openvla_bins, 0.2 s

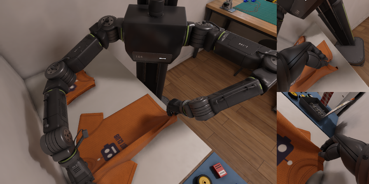R -180 310 571, 0 61 79, 61 63 -48, 0, tips 13 34 103, 16 48 106, 3 46 105, -11 41 103, -24 42 91. L 171 94 730, 1 60 80, 61 63 -47, 0, tips 12 -30 105, 19 -41 105, 7 -43 106, -11 -38 102, -23 -40 92. Base. Camera 738, -1 -61 -79

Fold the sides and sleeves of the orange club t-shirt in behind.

128 127 126 128 128 128 0 128 128 128 128 128 128 128 128 128 128 128 128 128 128 128 129 127 126 128 128 128 0 128 128 128 128 128 128 128 128 128 128 128 128 128 128 128 128 128 128
